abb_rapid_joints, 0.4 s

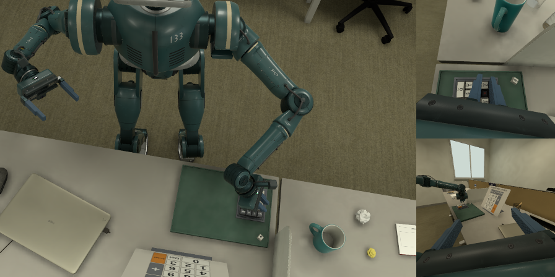R joints -44 27 57 141 -54 60 -72, 284 -285 1017, 68 73 -7, 72 -65 25, 110. L joints 70 47 -84 91 -137 97 114, 531 365 820, 21 56 -80, 94 -35 0, 16. Torso joints 335. Base. Camera 889 55 2117, -42 9 -90, 2 100 9
T_ROB_R: MoveAbsJ [-44.3,27.3,57.2,141.4,-53.6,59.7,-71.8], vmax, fine, tool0;
T_ROB_R: g_MoveTo 110.0;
T_ROB_L: MoveAbsJ [70.3,47.2,-84.3,91.4,-136.9,97.0,114.2], vmax, fine, tool0;
T_ROB_L: g_MoveTo 16.5;
Set_torso [334.9];
Set_base [0.0,0.0,0.0];

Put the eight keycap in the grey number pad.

T_ROB_R: MoveAbsJ [-44.4,27.2,57.1,141.4,-53.7,59.8,-72.0], vmax, fine, tool0;
T_ROB_L: MoveAbsJ [72.1,39.8,-90.7,78.2,-146.1,81.7,102.4], vmax, fine, tool0;
T_ROB_L: g_MoveTo 27.0;
Set_torso [335.8];
Set_base [-0.1,0.2,0.0];
